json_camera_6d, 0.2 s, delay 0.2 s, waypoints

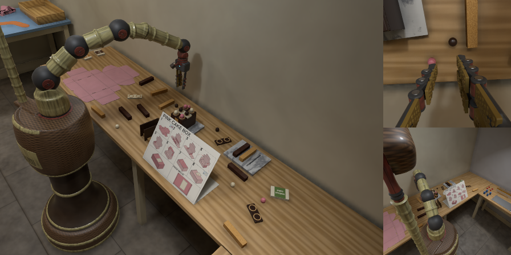R -69 -285 1917, -8 76 65, -68 -52 52, 32. Base. Camera 1222, 7 -76 -65
{"arm": {"position": [-0.069, -0.285, 1.917], "rotation": [-0.731, 0.400, -0.553, -0.678, -0.516, 0.524], "gripper": 0.032}, "base": [0.000, 0.000, 0.000]}

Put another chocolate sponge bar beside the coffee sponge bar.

{"arm": {"position": [-0.142, -0.318, 1.982], "rotation": [-0.732, 0.400, -0.552, -0.678, -0.515, 0.525], "gripper": 0.038}, "base": [0.000, 0.000, 0.000]}
